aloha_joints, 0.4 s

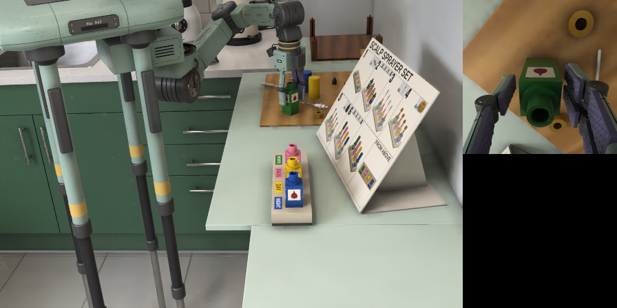R joints -44 106 65 128 -118 -100 -17, 530 -136 962, 0 0 -100, 95 30 0, 54. Torso joints 604. Base. Camera -245 -1577 1585, 33 83 -44, 91 -40 -7
[-0.767, 1.843, 1.131, 2.226, -2.059, -1.737, -0.295, 0.45, 0.604, 0.000, 0.000, 0.000]

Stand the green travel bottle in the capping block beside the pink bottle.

[-0.768, 1.839, 1.134, 2.230, -2.055, -1.734, -0.296, 0.12, 0.604, 0.000, 0.000, 0.000]
